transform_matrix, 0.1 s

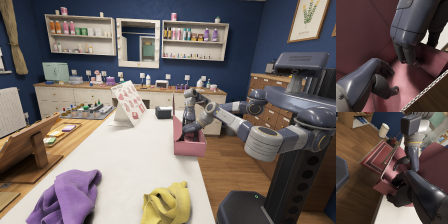R 515 -105 840, 0 0 -100, 7 100 0, 22, tips 15 34 124, 21 71 125, 4 71 126, -13 70 122, -28 65 109. L 541 9 818, 0 -1 -100, -97 23 0, 36, tips 14 -21 124, 21 -72 125, 3 -72 125, -12 -73 122, -27 -75 109. Base. Camera 667 796 1251, 0 -95 -32, -100 -1 5
right matrix: -0.997 0.074 -0.001 0.515 0.074 0.997 0.000 -0.105 0.001 0.000 -1.000 0.840; gripper: 0.022; thumb: 0.015 0.034 0.124; index: 0.021 0.071 0.125; middle: 0.004 0.071 0.126; ring: -0.013 0.070 0.122; little: -0.028 0.065 0.109
left matrix: -0.225 -0.974 0.000 0.541 -0.974 0.225 -0.008 0.009 0.008 -0.002 -1.000 0.818; gripper: 0.036; thumb: 0.014 -0.021 0.124; index: 0.021 -0.072 0.125; middle: 0.003 -0.072 0.125; ring: -0.012 -0.073 0.122; little: -0.027 -0.075 0.109
base: 0.000 0.000 0.000

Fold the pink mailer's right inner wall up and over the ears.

right matrix: -0.997 0.079 -0.002 0.516 0.079 0.997 0.002 -0.106 0.002 0.001 -1.000 0.840; gripper: 0.019; thumb: 0.015 0.037 0.124; middle: 0.004 0.069 0.125; ring: -0.013 0.070 0.121; little: -0.028 0.064 0.109
left matrix: -0.224 -0.974 -0.012 0.541 -0.975 0.224 0.004 0.011 -0.002 0.012 -1.000 0.809; gripper: 0.037; thumb: 0.015 -0.021 0.125
